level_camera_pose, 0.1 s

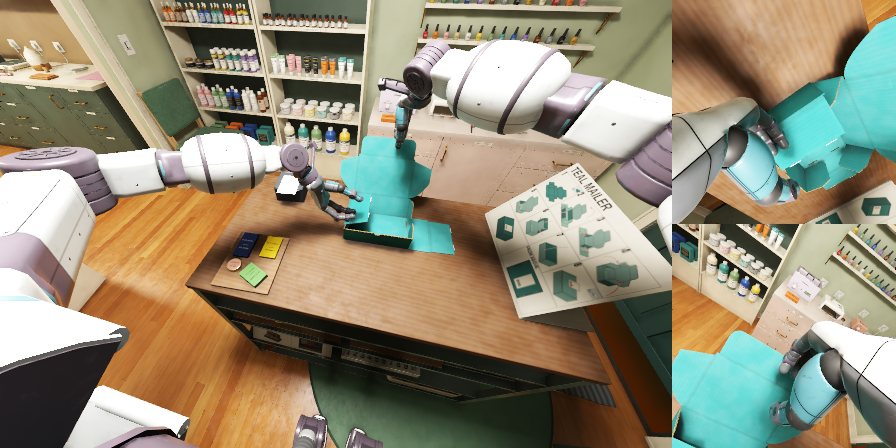R 214 375 719, -1 100 -3, 23 3 97, 50, tips 21 24 153, 30 92 155, 6 96 154. L 59 518 539, 95 25 -21, 24 -97 -6, 50, tips 21 -22 154, 30 -94 155, 6 -93 154. Base. Head 14 49. Camera 661, 0 75 66, 100 0 0
R553594430499600497523503597050t500500500i500500500m500500500 L515630385595525479524403494050t500500500i500500500m500500500 B500500500 E500500

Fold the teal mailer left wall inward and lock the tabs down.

R557596444500600500523500597057t500496500i500503500m500502500 L515631385595524479524403495059m499483501 E499499
